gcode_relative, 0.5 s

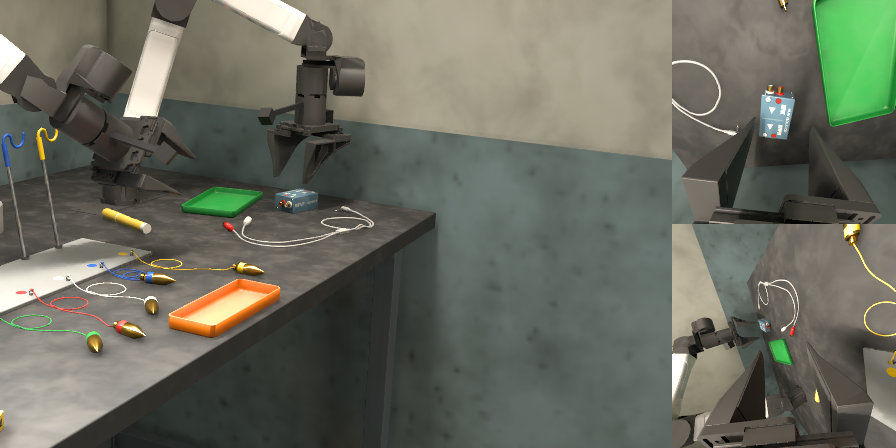R 334 80 127, 23 82 -53, -5 -53 -84, 56. L 329 447 65, 0 0 -100, -96 29 0, 70. Camera 1088 -1066 413, -39 89 -25, 91 41 6

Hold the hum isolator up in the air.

T1 G91 G1 X0.1 Y0.1 Z0.3
T2 G91 G1 X11.2 Y-7.2 Z-19.4 A0.4 B-1.5 C2.6 S67.0
